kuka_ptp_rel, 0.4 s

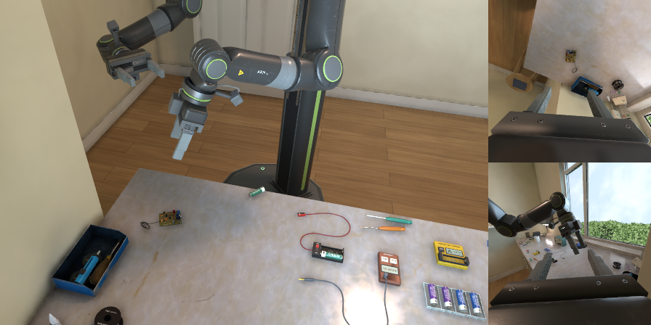R joints 39 -10 40 87 -81 78, 556 141 313, -12 99 0, 99 12 0, 70. L joints 18 28 91 34 -87 -14, 570 350 244, 36 -13 -93, 35 94 0, 71. Torso joints 898. Camera 820 1009 754, -43 -65 -63, -85 53 3

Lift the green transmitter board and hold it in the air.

R: PTP_REL {A1 0.16, A2 0.03, A3 -0.30, A4 0.10, A5 0.03, A6 -0.15}
L: PTP_REL {A1 0.11, A2 -0.13, A3 -0.17, A4 -0.13, A5 0.03, A6 -0.06}
SET_torso({t1 -36.4})
